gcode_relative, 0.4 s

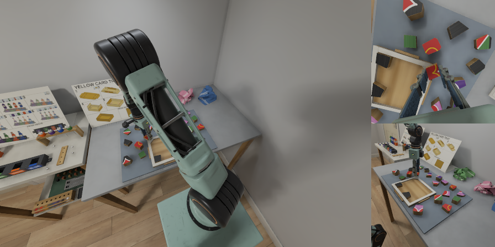R 509 138 66, 1 0 -100, 85 52 1, 34. Base. Camera -9 103 704, 60 -27 -75, -41 -91 0

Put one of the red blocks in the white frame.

G91 G1 X-56.8 Y-76.6 Z0.0 A0.2 B-0.1 C-27.6 S0.8
